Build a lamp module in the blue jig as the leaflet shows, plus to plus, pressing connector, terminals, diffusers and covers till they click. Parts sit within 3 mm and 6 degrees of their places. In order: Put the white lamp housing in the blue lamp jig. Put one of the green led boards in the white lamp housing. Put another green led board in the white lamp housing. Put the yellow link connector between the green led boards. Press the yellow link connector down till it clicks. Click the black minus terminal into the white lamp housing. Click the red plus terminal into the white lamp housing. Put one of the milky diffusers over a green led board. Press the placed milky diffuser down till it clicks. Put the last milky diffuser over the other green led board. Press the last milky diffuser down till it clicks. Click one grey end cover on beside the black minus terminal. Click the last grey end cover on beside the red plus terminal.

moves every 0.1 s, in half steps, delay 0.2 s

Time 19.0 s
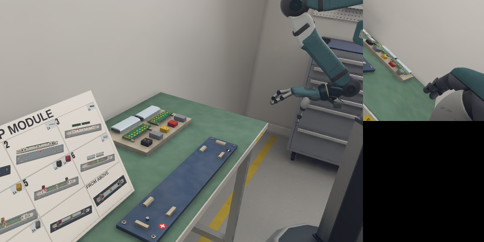C526 R610627551453588509416453526096t515488623i521606624m504606625e599531558

hold
Rm500498500
Ri498500500m500481499
Ri496500500m500456485
Ri495500500m501445462
Rm502459456
Ri498500500m502482469
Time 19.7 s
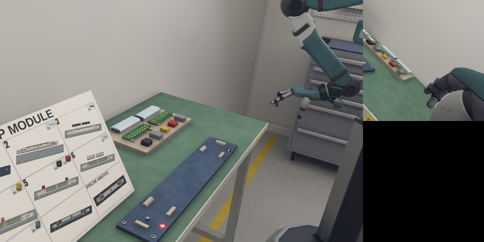C526 R610627551453588509416453526086t515488623i518605624m504572617e599531558

Rm501496487
Rm500499494
Rm500500495
B500500503
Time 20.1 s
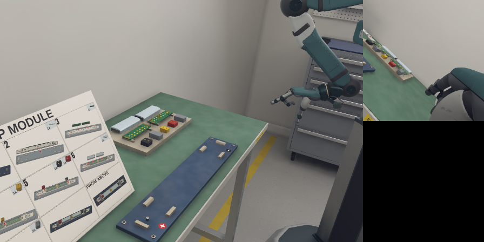C526 R610627551453588509416453526072t515488623i516605624m506544578e599531558

B501500511
B503500522
B504500534
B505500544
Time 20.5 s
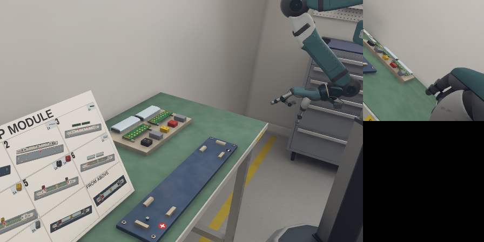C526 R610627549453588507415453524072t515488623i516605624m506544574e598531556

R500500498 B506500554
B507500563
B508501570
B509501576
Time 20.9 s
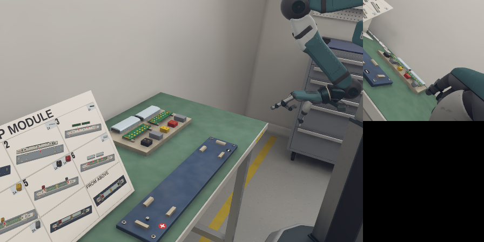C526 R607627535453588500412453511072t515488623i516605624m506544574e595531540

B510501580
B510501583
B510501584
B509501584
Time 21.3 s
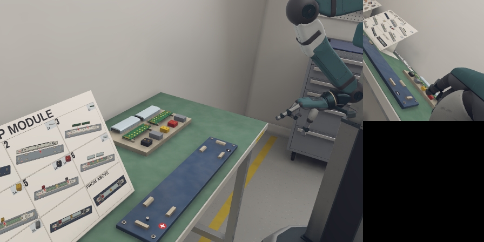C526 R607627517454588491412453494072t515488623i516605624m506544574e594531523

B509501582
B509501579
B509501573
B508501567
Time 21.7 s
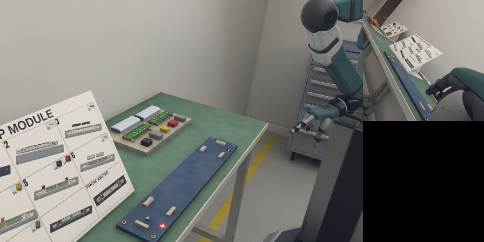C526 R612627496457588480416453473072t515488623i516605624m506544574e598531498

B507500559
B506500550
B505500540
B503500530
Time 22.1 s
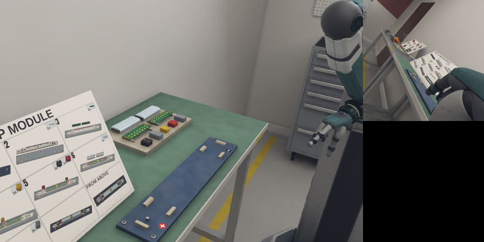C526 R620627479462588472423453457072t515488623i516605624m506544574e607531476

B502500519
hold
R498500501 B503500497
B508500486
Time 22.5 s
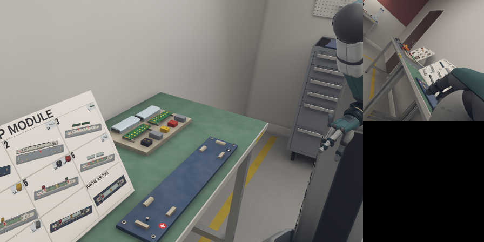C526 R623627474463588470426453452072t515488623i516605624m506544574e610531471

B515500477
B520500468
R499500498 B526499460
B531499451
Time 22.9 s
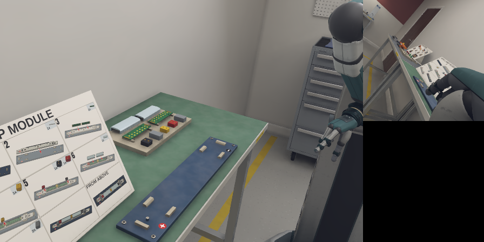C526 R619627473462588471424453456072t515488623i516605624m506544574e607531470

B536498445
B540498439
B545497433
B549497428
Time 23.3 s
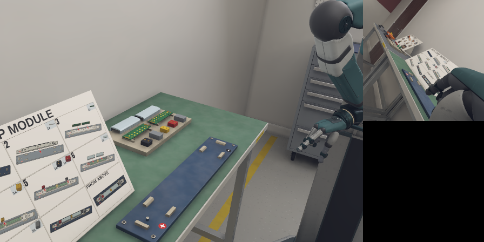C526 R605627471458588477418453467072t515488623i516605624m506544574e594531470

B552496422
B554496419
R499500502 B556496416
B557495415
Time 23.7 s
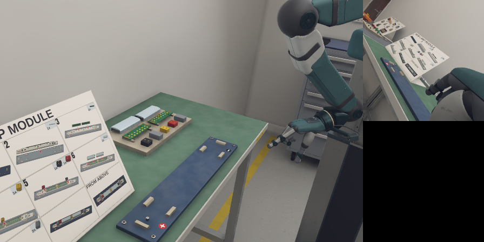C526 R584627471455588487413453485072t515488623i516605624m506544574e574531472

R499500502 B558495412
B558495414
B558495415
B557495416
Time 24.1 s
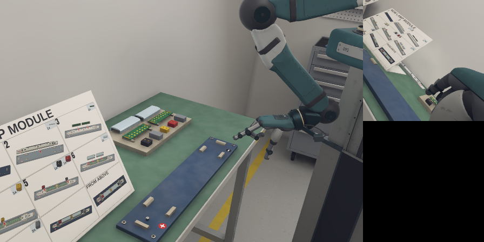C526 R558627478453588500412453509072t515488623i516605624m506544574e546531483

B555495418
B553496422
B550496427
B546497432
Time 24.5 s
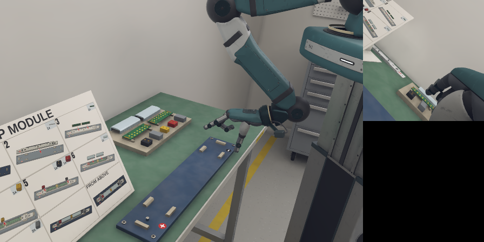C526 R540627488454588510416453528072t515488623i516605624m506544574e531531494

B542497437
B538497443
B534498451
B528498460
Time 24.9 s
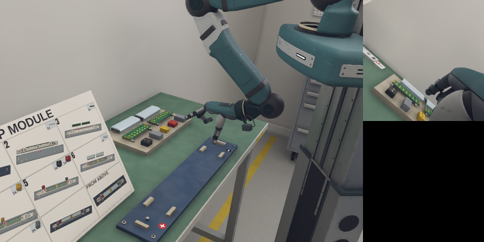C526 R525627501456588518423453543072t515488623i516605624m506544574e517531508

B523499467
R502500500 B517499474
B511499483
hold
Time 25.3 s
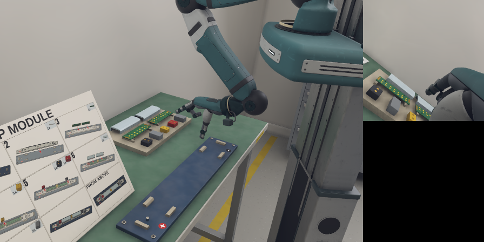C526 R517627509459588523429453552072t515488623i516605624m506544574e510531519

hold
hold
hold
hold
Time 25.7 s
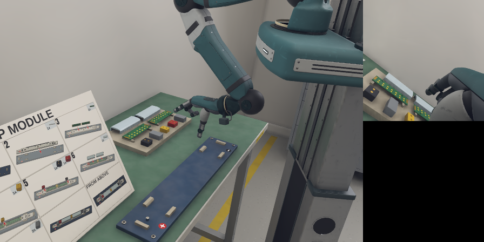C526 R516627510459588524429453553072t515488623i516605624m506544574e508531521

hold
hold
R475500507495498495500 B500500500
R447502512487496491500
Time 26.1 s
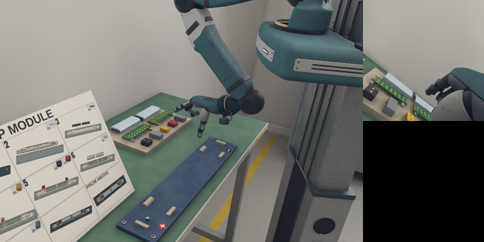C526 R516627510459588524430453553072t515488623i516605624m506544574e508531521

R421502506482490486500
R409502491478486481500
R402506481477484477500
R399510479477486475500
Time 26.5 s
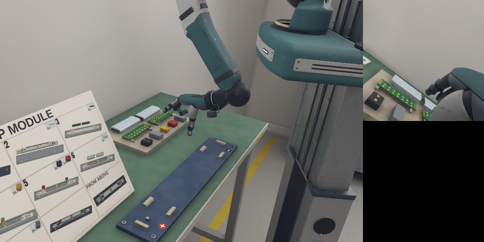C526 R505628511465593514424463554072t515488623i516606624m506544574e505520518

R396516488478490473500
R393518501480494472500
R392520514484496471500
R394520522484498471500
